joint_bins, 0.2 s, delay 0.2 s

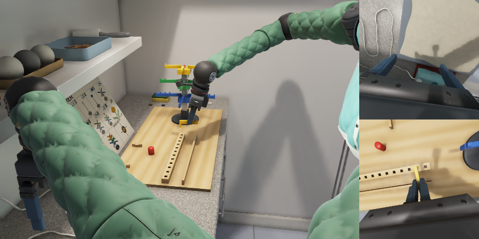R joints 57 77 -78 124 -121 67 52, 622 -424 109, 28 0 -96, 1 -100 0, 7. L joints 70 50 -68 99 78 -98 46, 808 302 244, 0 0 -100, 0 100 0, 110. Torso joints 872. Base. Camera 488 787 642, 13 -91 -40, -99 -14 -2

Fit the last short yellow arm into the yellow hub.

137 137 139 128 154 133 84 0 128 128 128 128 128 128 128 255 128 128 128 128
